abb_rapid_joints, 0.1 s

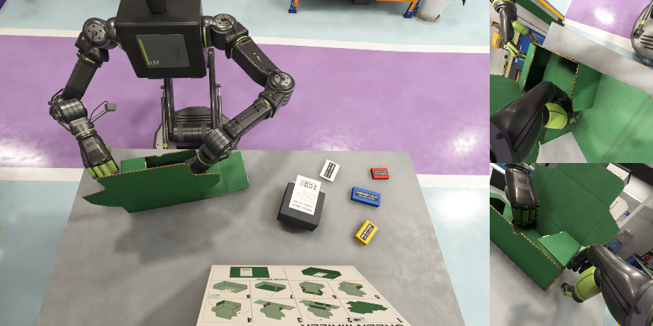R joints 42 37 -26 118 46 -74 19, 527 -140 865, 31 21 -93, 83 43 37, 33, tips 15 22 124, 20 69 125, 4 72 125, -13 73 122, -27 74 109. L joints 85 37 -80 84 100 -67 -62, 557 117 820, 34 9 -94, 15 98 14, 0, tips 16 -41 124, 19 -56 124, 4 -50 124, -12 -50 122, -27 -52 109. Torso joints 249. Base. Camera 922 244 1657, -46 3 -89, 5 100 2
T_ROB_R: MoveAbsJ [42.0,36.6,-25.7,118.1,46.1,-74.0,18.7], vmax, fine, tool0;
T_ROB_R: g_MoveTo 32.6;
T_ROB_R: Set_thumb [15.2,22.5,123.8];
T_ROB_R: Set_index [20.2,68.6,125.0];
T_ROB_R: Set_middle [4.0,71.6,125.3];
T_ROB_R: Set_ring [-12.7,73.0,121.8];
T_ROB_R: Set_little [-27.1,74.4,109.3];
T_ROB_L: MoveAbsJ [85.4,37.2,-80.1,83.6,100.3,-66.5,-62.5], vmax, fine, tool0;
T_ROB_L: g_MoveTo 0.0;
T_ROB_L: Set_thumb [16.2,-41.4,124.3];
T_ROB_L: Set_index [18.7,-56.0,124.3];
T_ROB_L: Set_middle [4.0,-50.0,124.4];
T_ROB_L: Set_ring [-12.5,-49.8,121.6];
T_ROB_L: Set_little [-27.5,-52.2,109.3];
Set_torso [249.4];
Set_base [0.0,0.0,0.0];

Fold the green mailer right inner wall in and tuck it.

T_ROB_R: MoveAbsJ [42.3,33.6,-28.2,121.4,34.9,-79.8,28.7], vmax, fine, tool0;
T_ROB_R: g_MoveTo 37.1;
T_ROB_R: Set_thumb [15.3,21.8,123.9];
T_ROB_R: Set_index [22.2,77.6,126.0];
T_ROB_R: Set_middle [4.1,71.8,125.4];
T_ROB_R: Set_ring [-12.7,72.9,121.8];
T_ROB_R: Set_little [-27.1,74.1,109.4];
T_ROB_L: MoveAbsJ [84.8,36.8,-80.4,83.2,100.3,-66.3,-63.0], vmax, fine, tool0;
T_ROB_L: g_MoveTo 0.3;
T_ROB_L: Set_thumb [12.9,-70.1,109.6];
T_ROB_L: Set_index [19.6,-43.0,118.9];
T_ROB_L: Set_middle [4.3,-48.6,123.9];
T_ROB_L: Set_ring [-12.5,-49.6,121.6];
T_ROB_L: Set_little [-27.6,-52.8,109.3];
Set_base [-0.1,0.1,0.0];
